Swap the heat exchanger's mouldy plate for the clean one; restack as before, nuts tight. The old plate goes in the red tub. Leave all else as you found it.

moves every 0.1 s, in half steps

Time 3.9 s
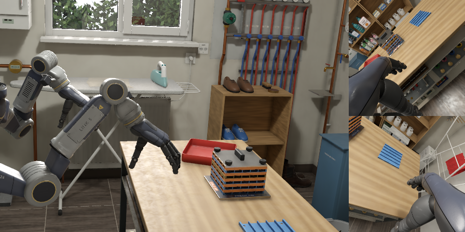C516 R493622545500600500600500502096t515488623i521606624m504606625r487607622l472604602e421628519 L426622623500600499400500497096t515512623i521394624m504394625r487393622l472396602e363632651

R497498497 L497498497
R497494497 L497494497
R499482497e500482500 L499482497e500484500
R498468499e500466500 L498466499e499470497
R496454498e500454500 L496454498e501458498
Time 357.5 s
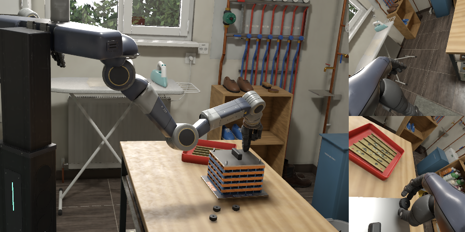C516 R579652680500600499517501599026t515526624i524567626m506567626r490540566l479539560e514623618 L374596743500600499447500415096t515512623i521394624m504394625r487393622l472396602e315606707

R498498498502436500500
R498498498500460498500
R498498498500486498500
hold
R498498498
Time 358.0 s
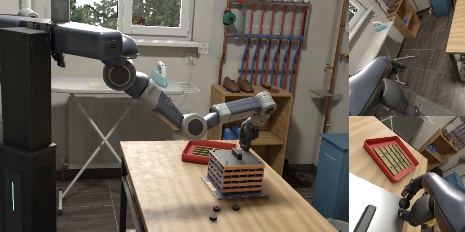C516 R579652680500600500486500599026t515526624i524567626m506567626r490540566l479539560e520617620 L374596744500600499447500415096t515512623i521394624m504394625r487393622l472396602e315606707

Rt500503501i500494500m500495500
Rt500504501i500493500m500494500
Rt500505500i500493499
Rt500500499i500495499m500499499
Rt501512497i499494498m500495498r500500499l500500499
Rt502521493i498490497m500491496r500500497l500500497
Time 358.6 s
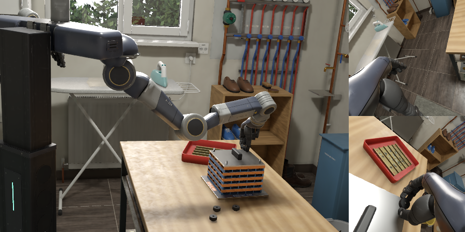C516 R579652680500600500486500599019t515528625i525561626m506563625r490540565l479539559e520617620 L374596744500600499447500415096t515512623i521394624m504394625r487393622l472396602e315606707

R498500498500504500500t503529490i497487496m499488495l501500497
R498500498500528500500i497487495r500500497
R500500500500554500500m499488495r500500497l501501497e469540480
R500500500500582500500t503526491
R500500498500602500500r500500497
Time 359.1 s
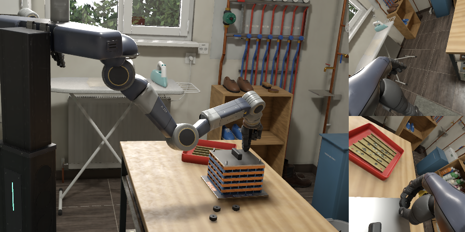C516 R579652680500600500533501594016t514530624i524561625m506562625r490540561l479540555e513624617 L373596743500600499447500415096t515512623i521394624m504394625r487393622l472396602e315606707

R500500498500610500500t504526490r500500497l500500498
R500500498500610500500
R500500498500596498500r500501497l500500498
R500498498500576498500t504520494i498490497m500490496r500501499
R500498498500544500500t501507499i499497499m500497499r500500501l500500501
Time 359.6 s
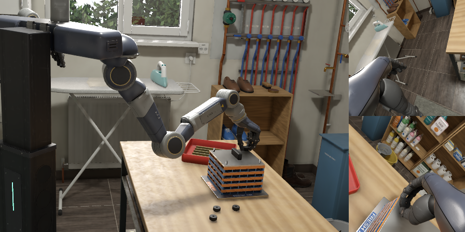C516 R579652680500600500593500538017t513530624i524561626m506563625r491541558l479540552e502633621 L373596744500600499447500415096t515512623i521394624m504394625r487393622l472396602e315606707

R501498496500516500500t500499500i500501500m500501500
Rt500498500i500502500m500502500
Rt501497500i500503500m500503500
Rt501497500i500504500m500504500
Rt501497500i499506500r500500502l500500502
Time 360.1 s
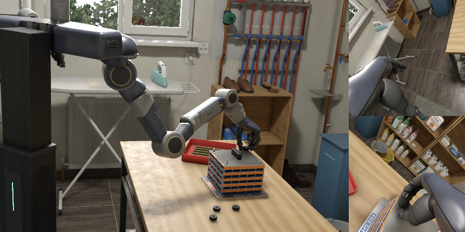C516 R579652679500600500594500535025t514526625i524565626m506567626r491540559l479540554e502633622 L373596743500600499447500415096t515512623i521394624m504394625r487393622l472396602e315606707

Rt501499500r500500504l500499504
Ri500502500
Rr499501503l500500504
Rr500500502l501500502
Rr500500502
Rr500500502
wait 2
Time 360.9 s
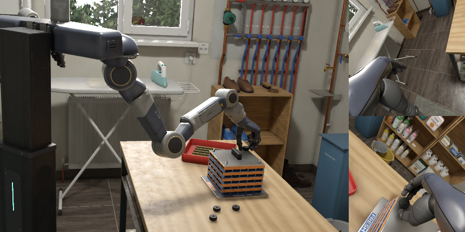C516 R579652679500600500594500535028t514525625i524568626m506568626r490540566l479539559e502633622 L374596744500600499447500415096t515512623i521394624m504394625r487393622l472396602e315606707

R498488498t501498500i500502500m500502500
R497474495
R490462480500502500500
R480460457
R466470426500504500500
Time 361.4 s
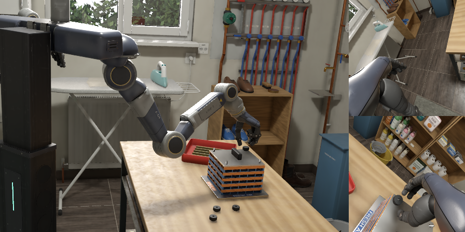C516 R577645675500600500594500534032t515523625i524570626m506570626r490540566l479539559e503633621 L374596744500600499447500415096t515512623i521394624m504394625r487393622l472396602e315606707

R453484399500506502500
R445494385500508502500
R444498379500508500500e437532459
R443500377500508502500
R443502377500508502500
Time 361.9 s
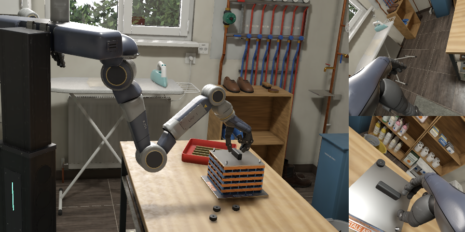C516 R563642645501600501596499527032t515523625i524570626m506570626r490540566l479539559e487642610 L373596743500600499447500415096t515512623i521394624m504394625r487393622l472396602e315606707

R442502379500508502500
R444506381498506502500
R451524395498506502500
R460550413500506502500
R473582440
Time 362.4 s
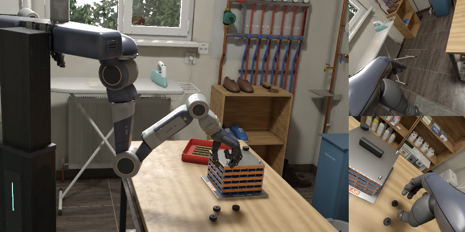C516 R550648616500600500598500521032t515523625i524570626m506570626r490540566l479539559e468647610 L373596743500600499447500415096t515512623i521394624m504394625r487393622l472396602e315606708

R483608462500502500500
R489612473
R491600482
R494570489
R495540493
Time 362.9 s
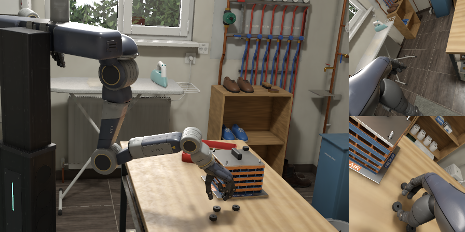C516 R547674609500600500598500520032t515523625i524570626m506570626r490540566l479539559e451647616 L373596744500600499447500415096t515512623i521394624m504394625r487393622l472396602e315606708

R499516496
hold
hold
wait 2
R498508498
R498518498
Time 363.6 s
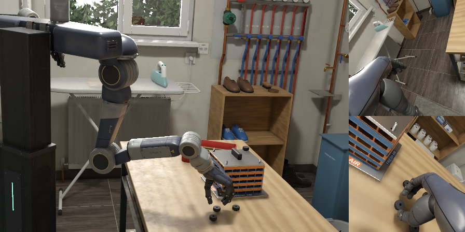C516 R547677609500600500598500520032t515523625i524570626m506570626r490540566l479539559e450647617 L373596744500600499447500415096t515512623i521394624m504394625r487393622l472396602e315606708

R500528498
R500530498
R498524498
R500514498t500505500i500494500m500495500
R500506498t500506500m500494500
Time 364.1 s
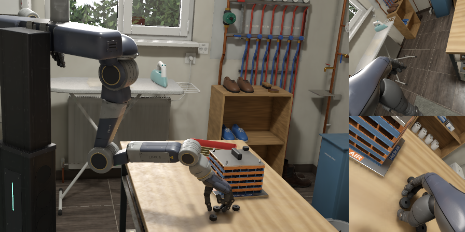C516 R547683609500600500598500520028t515525625i524568626m506568626r490540566l479539559e449647617 L373596744500600499447500415096t515512623i521394624m504394625r487393622l472396602e315606708

Rt500506500i500493500m500494500
Rt500505500i499493500m500494500
Rt500505500i500494500m500494500
Rt500502499i500498499m500498499
Rt500507498i499497498m500497498r500500499
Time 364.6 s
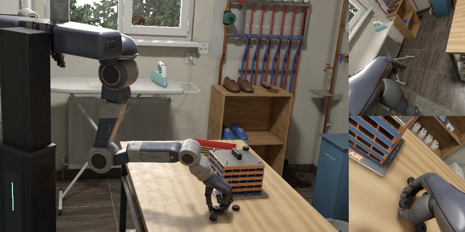C516 R547683609500600500598500520020t515527625i524562626m506563626r490540566l479539559e449647617 L373596744500600499447500415096t515512623i521394624m504394625r487393622l472396602e315606708

Rt501512496i499496498m500496497r500500497l500500498
Rt501514496i499495498m500495497
R500488500m500495498r500500497l501500497
R500468500500496500500i499494498m500494498r500500497
R503436505500490500500t500511497l501501497
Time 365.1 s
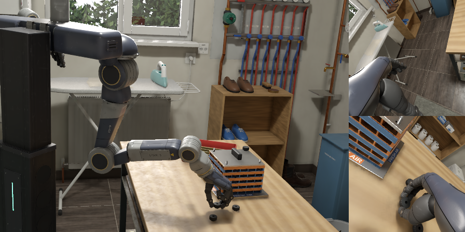C516 R547678609500600500597500522018t516530624i524562625m506563625r490540562l480539556e449647617 L373596744500600499447500415096t515512623i521394624m504394625r487393622l472396602e315606708

R504410509500484500500r500500497
R504390511500478500500
R505382515500472500500r500501497l500500498
R506388520500466502500e592494457
R508404524502458502500
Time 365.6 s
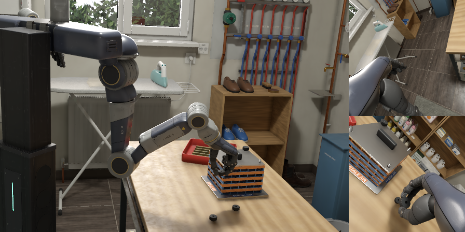C516 R549649614500600499589500546018t515530624i524562625m506563625r491541558l479540553e467647610 L373596744501600499447500415096t515512623i521394624m504394625r487393622l472396602e315606708

R510436533502444502500r499501498l500501499
R514464543500428500500
R515482548500420500500
R517492550502416500500t501511497r500501499l500501499
R516498552502414500500
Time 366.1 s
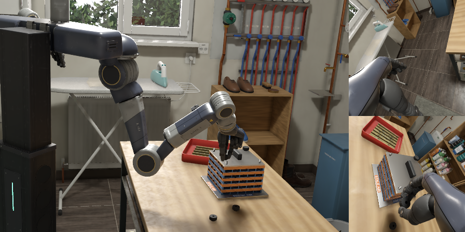C516 R553642627500600500537500593018t515530624i524562625m506563625r490542556l478541551e487641602 L374596744500600499447500415096t515512623i521394624m504394625r487393622l472396602e315606708

R516498552502416500500e567462468
R515498548500422500500e564454454
R513498539500432500500e558450454
R507500528502452500500e541460465
R503502515502472500500e523474476
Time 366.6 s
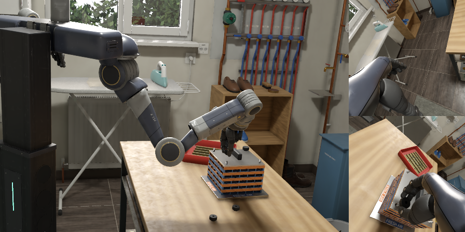C516 R556642638500600500477500597018t515530624i524562625m506563625r490542556l478542551e503629593 L374596743500600499447500415096t515512623i521394624m504394625r487393622l472396602e315606707

R501502506e511488488
hold
hold
hold
R498506498
R498514498e494500491
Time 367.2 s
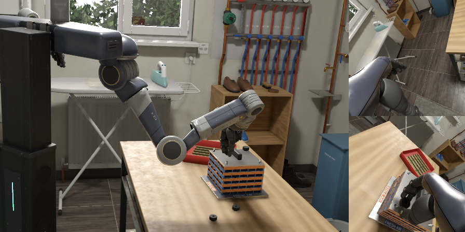C516 R556643639500600500475500597018t515530624i524562625m506563625r490542556l478542551e505628592 L374596743500600499447500415096t515512623i521394624m504394625r487393622l472396602e315606708

R498520498e493500486
R498524498e492502490
R498520500
R498510500
R498504500
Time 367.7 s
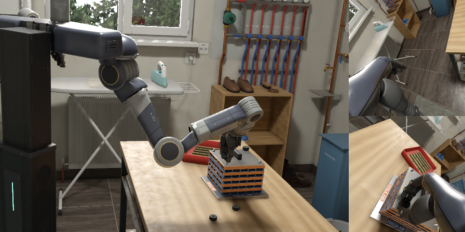C516 R556648639500600500475500597018t515530624i524562625m506563625r490542556l478542551e503629590 L374596743500600499447500415096t515512623i521394624m504394625r487393622l472396602e315606708

R500502498
R498502498
hold
R496502497
hold
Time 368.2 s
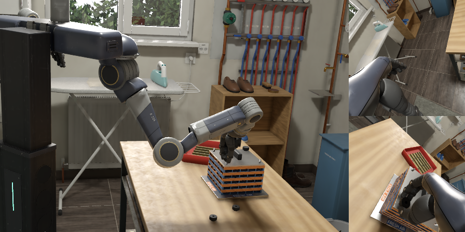C516 R556649639500600500475500597018t515530624i524562625m506563625r490542556l478542551e502629590 L374596743500600499447500415096t515512623i521394624m504394625r487393622l472396602e315606708

R500502498
hold
R500500498500498500500
R498498500
hold
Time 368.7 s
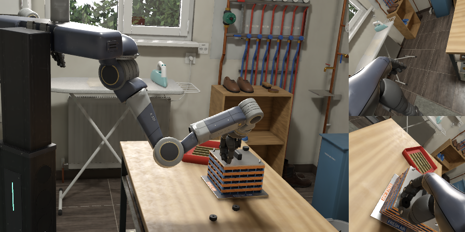C516 R556649639500600500474500597018t515530624i524562625m506563625r490542556l478542551e502629590 L374596743500600499447500415096t515512623i521394624m504394625r487393622l472396602e315606708

hold
hold
R498504498
R498508498
R498510500
R498508500500506500500
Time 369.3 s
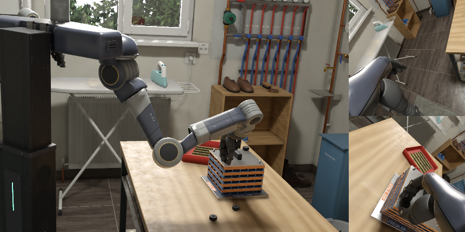C516 R556651639500600500474500597018t515530624i524562625m506563625r490542556l478542551e502629590 L374596743500600499447500415096t515512623i521394624m504394625r487393622l472396602e315606708

R498504500500528500500
R498500498500552498500
R498500498500574498500
R498500500500588500500
R498500500500594500500e431540527
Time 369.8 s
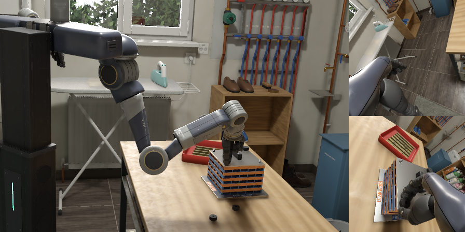C516 R556651639500600500527500596018t515529624i524562625m506563625r490542556l478542551e489638593 L373596743500600499447500415096t515512623i521394624m504394625r487393622l472396602e315606708

R498500498500594500500
R498502500500592500500
R498502500500592500500
R498500500500594500500
R498502500500594500500
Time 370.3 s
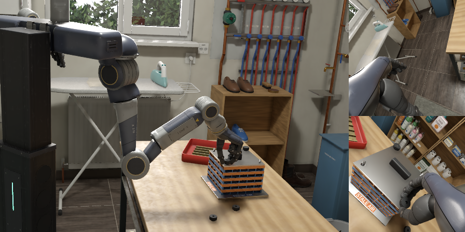C516 R556651639500600500591500541018t515530624i524562625m506564625r490542556l478542551e475645603 L373596744500600499447500415096t515512623i521394624m504394625r487393622l472396602e315606708

R498502500500592500500
R498502500500592502500e529494508
R498502500500594502500
R498502498498588502500t502508498i499495499m500494498r500501500
R498500500498554502500t501503500i500498500m500498500
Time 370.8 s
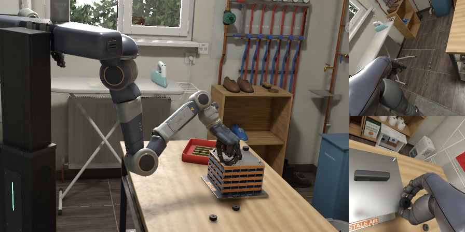C516 R556651639500600500590500457018t515530624i524562625m506564625r490542556l478542551e482644607 L374596744500600499447500415096t515512623i521394624m504394625r487393622l472396602e315606708

R498500500500520500500t499499500i500501500m500501500r500499500
Rt499498500i500502500m500502500r500499500
Rt500497500i500503500m500503500
Rm500502500
Rt500499500
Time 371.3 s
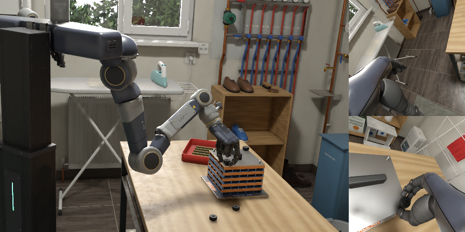C516 R556651639500600500586500449024t515527624i525566626m506567626r490542556l478542551e484643608 L373596743501600499447500415096t515512623i521394624m504394625r487393622l472396602e315606708

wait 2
Ri499501500r500500503l500500502
Rr500499504l500499503
Rr500497505l501498506
Rr500499506
R499498494l500500503
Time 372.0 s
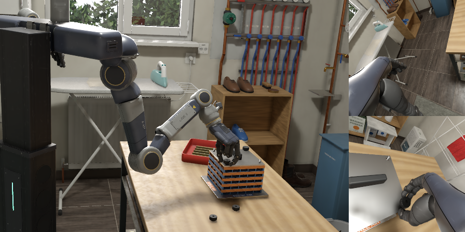C516 R556651639500600500586500450025t515527624i524567626m506567626r490540563l479540557e484643608 L373596744500600499447500415096t515512623i521394624m504394625r487393622l472396602e315606708

R499498473r500501503l500500502
R500496457r500500502l500500502
R507496483
R516498522
R524500541t501500500
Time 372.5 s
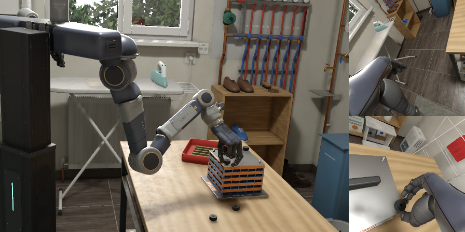C516 R558651637500600500586500450030t509522624i524567626m506567626r490540566l479540559e484643607 L373596743501600500447500415096t515512623i521394624m504394625r487393622l472396602e315606708

R526500546500500500500t506502500e546482507
R503500537t508507500
R473502523
R464500495t500501500
R470498468
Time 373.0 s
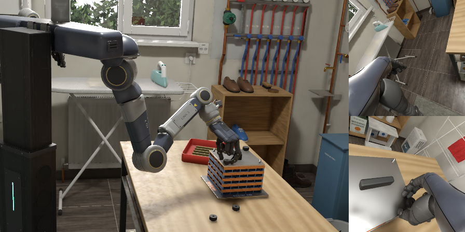C516 R556651643501600500586499450028t516527624i524567626m508573627r490540566l479540559e487642609 L374596744500600499447500415096t515512623i521394624m504394625r487393622l472396602e315606708

R468500453m499496498
R470500455m499492497
R496502460i498495499m499494498
R524502472i498492498m500499500
R535500501i499497499
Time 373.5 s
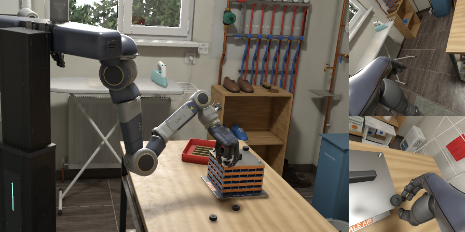C516 R555651634500600500586500449024t515527624i523566625m506566625r490540566l479540559e481644607 L373596743501600499447500415096t515512623i521394624m504394625r487393622l472396602e315606708

R529500528i500499500
R527500540i500501500m500501500e546484503
R524498541e542482504
R501500535t507507499
R473500525
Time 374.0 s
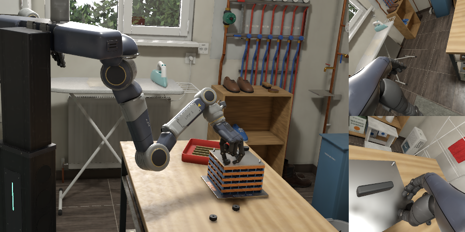C516 R559651644500600500586500450026t515526624i523567625m506567625r490540566l479540559e490641608 L374596744500600499447500415096t515512623i521394624m504394625r487393622l472396602e315606708

R464500495t501501500
R470498466t499499500
R468500453
R470500455m499492498
R494502460m499494499
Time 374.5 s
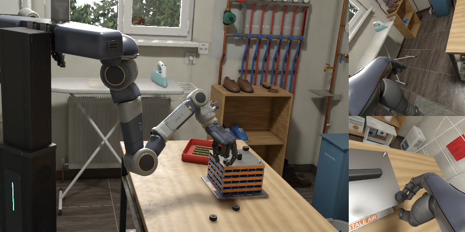C516 R552651636500600500586500450028t515526624i524571626m506567625r490540566l479540559e480644607 L374596743500600500447500415096t515512623i521394624m504394625r487393622l472396602e315606707

R524502470i499492499m500499500
R535500501i500497500
R529500530i500499500
R527500540i500501500m500501500
R524498541t505503500e544484505
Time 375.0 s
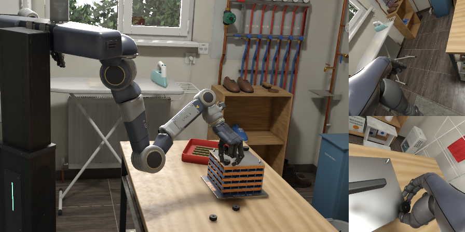C516 R559651640500600500586500450031t512521624i523567625m506567625r490540566l479540559e487642608 L373596744501600499447500415096t515512623i521394624m504394625r487393622l472396602e315606708

R501500535t506507500
R473500523
R465500493t500501500
R470498466
R468500453
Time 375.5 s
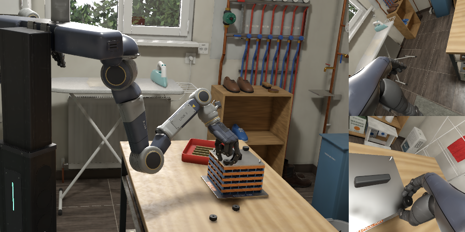C516 R554651640501600500587499450029t515527624i524569625m507573626r490540566l479540559e485643608 L374596744500600499447500415096t515512623i521394624m504394625r487393622l472396602e315606707

R470500455m499492498
R494502460
R524502470i499492499m500499500
R535500501i500497500
R529500530i500499500
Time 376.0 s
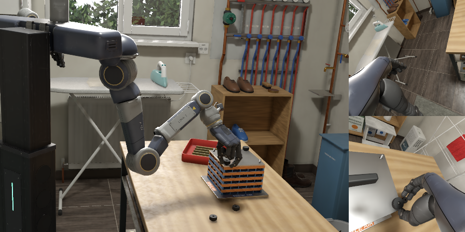C516 R557651635500600500586500449026t512526624i524566625m506567625r490540566l479540559e482643607 L373596743501600499447500415096t515512623i521394624m504394625r487393622l472396602e315606708

R527500540i500501500m500501500
R524498541t506503500e542484504
R501500535t507507500
R473500523
R465500493t500501500
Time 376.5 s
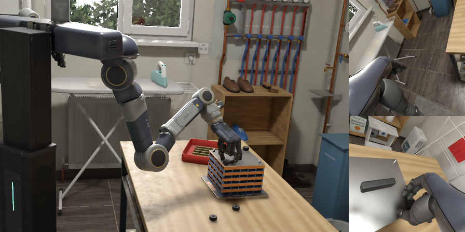C516 R557651644500600500586500450026t516527625i524567625m507569626r490540566l479540559e489641609 L374596744500600499447500415096t515512623i521394624m504394625r487393622l472396602e315606708

R470498466t499499500
R468500453
R466500457m499492498
R475502473
R488502489i498492499m500499500
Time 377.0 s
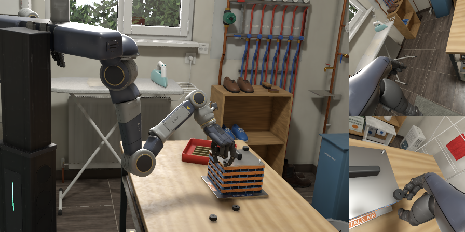C516 R551651635500600500586500449027t515526624i524571626m506566625r490540566l479540559e478645607 L373596743500600500447500415096t515512623i521394624m504394625r487393622l472396602e315606707

Ri499492499
Ri499493499
R502500498i500493499
R518500489i500493499
R534500484
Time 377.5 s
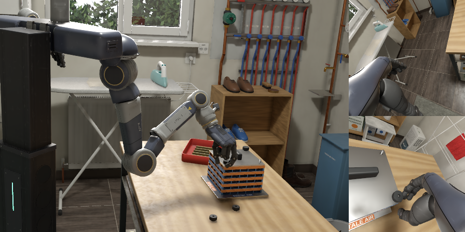C516 R553651634500600500586500449024t515526624i523564625m506567625r490540566l479540559e479644607 L373596744500600499447500415096t515512623i521394624m504394625r487393622l472396602e315606708

R534498503
R527500528i500503500
R525500538i500504500
R525498538t505503500e542484504
R502498533t506506499
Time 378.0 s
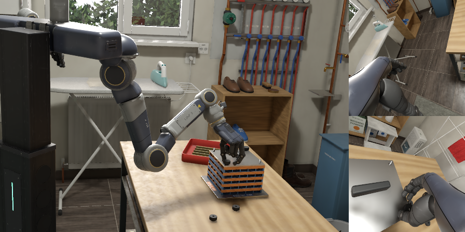C516 R560651642500600500586500449027t514525625i523566625m506567625r490540566l479540559e489641608 L373596744501600499447500415096t515512623i521394624m504394625r487393622l472396602e315606708

R471500523i500501500
R464500495t500501500
R472498468
R470500455
R471500462m499492498
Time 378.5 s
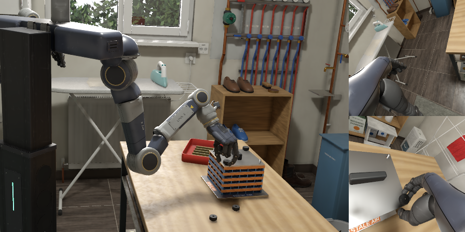C516 R553651638501600500587499450029t515527624i525573626m506569626r490540566l479540559e482644607 L374596743500600499447500415096t515512623i521394624m504394625r487393622l472396602e315606708

R495502485i499495500m499494498
R523502509500494502500i499492499m500499500
R524502513500458502500i499492499
R511502506500420502500i499494499m500502501e463508481
R500500498500402500500i500499500e451510478
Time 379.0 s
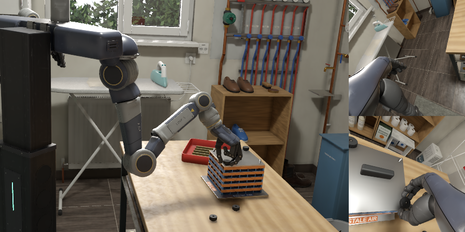C516 R556652639499600500599501487024t515526625i523565625m506567625r490540566l479540559e479644605 L374596744500600499447500415096t515512623i521394624m504394625r487393622l472396602e315606708

R497498495500398498500i500502500
R499498496502398498500
R500500498502400498500
R502500498500400498500
R501498496500398500500e552474451
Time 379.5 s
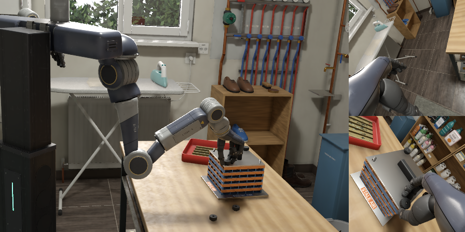C516 R556652639500600499568501573026t515526625i523567625m506567625r490540566l479540559e479643599 L373596744501600499447500415096t515512623i521394624m504394625r487393622l472396602e315606708

R501498496502398500500
R499500494502400500500
R499500496502400500500
R500498498502398502500
R500498500500398502500
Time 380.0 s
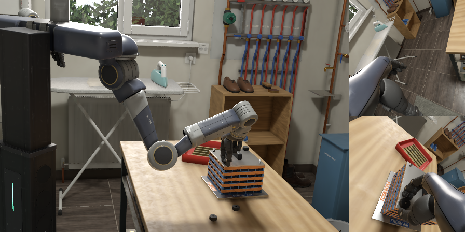C516 R556652639500600500480500598026t515526625i523567625m506567625r490540566l479540559e498632590 L374596743500600499447500415096t515512623i521394624m504394625r487393622l472396602e315606708

R500498500500406500500e577434482
R498498498502442500500
hold
hold
hold
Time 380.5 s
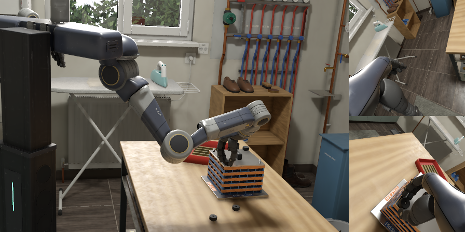C516 R556651639499600500447499585026t515526625i523567625m506567625r490540566l479540559e509623588 L374596743500600499447500415096t515512623i521394624m504394625r487393622l472396602e315606708

Rt500505500i500497501m500495500
Rt500506500
Rt500501500i500496500m500494500
Ri500494500m500499500
Ri500493499
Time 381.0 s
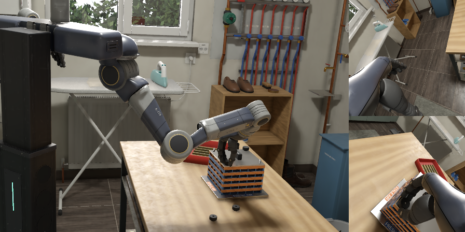C516 R556651639499600500448499585021t515527625i524563626m506564626r490540566l479540559e508623588 L374596743500600499447500415096t515512623i521394624m504394625r487393622l472396602e315606708

Rt500509498i500497499m500496498
Rt501519495i499495498m500492497r500501498l500500498
Ri499495498r500500497
R498500498500504498500t501520494i499493497m500492497l501500497
R498500500500526498500i499491497m500491496r500500497
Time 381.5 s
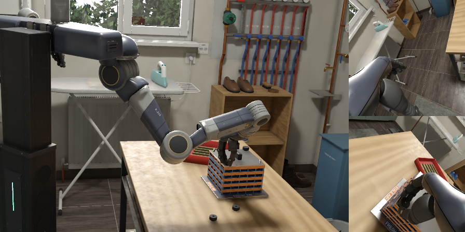C516 R556652639500600500451500587018t515530624i524563625m506563625r490540563l479540557e508623588 L374596743500600499447500415096t515512623i521394624m504394625r487393622l472396602e315606708

R498500500500554500500r500500497l501501498e459528490
R498500500500582500500t502520494i498491497m499490496l500500498
R498500500500602500500t504522493i498491497m499489496r500500497l500500498
R500500500500610500500t505523492m499489495l500500498
R500498500500610500500t505525491i498489497m500488495r500501497l500501498e419556547
